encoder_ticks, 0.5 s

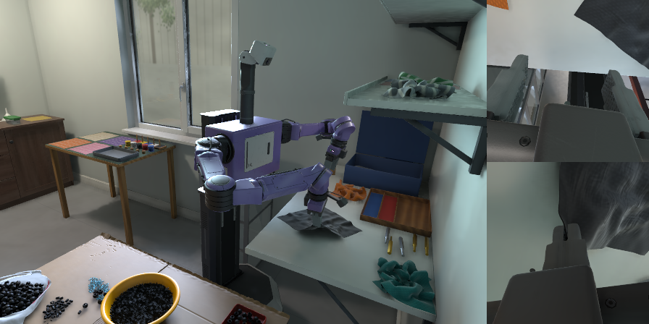R joints 80 40 98 106 -58 -97 -100, 461 -63 86, -5 26 -96, -25 93 26, 2. L joints 88 68 107 128 -19 -136 119, 349 233 183, -20 -2 -98, 9 -100 0, 78. Torso joints 692. Base. Camera 887 -968 651, -62 71 -33, 75 67 2
2961,2501,3159,3258,1385,941,911,2,3052,2826,3262,3503,1829,502,3407,78,692,0,0,2048

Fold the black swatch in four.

2947,2624,3169,3251,1416,932,814,5,3067,2669,3243,3473,1789,575,3541,84,691,0,0,2048
